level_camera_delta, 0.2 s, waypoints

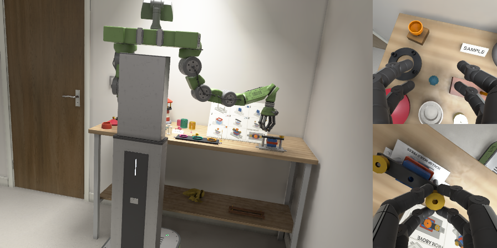R 555 412 1823, 0 100 0, -93 0 -37, 4, tips 19 -9 146, 18 11 146, -18 8 145, -18 -8 146. L -388 395 2258, -4 84 54, 100 3 2, 64, tips 18 40 147, 18 -40 146, -18 -40 146, -18 40 147. Base. Camera 544, 2 22 97, 100 -8 0

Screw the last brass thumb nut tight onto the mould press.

R498499500500500500496t500504499i500494498m500495498r500505498 L500500500500500500501t500500500i500500500m500500500r500500500
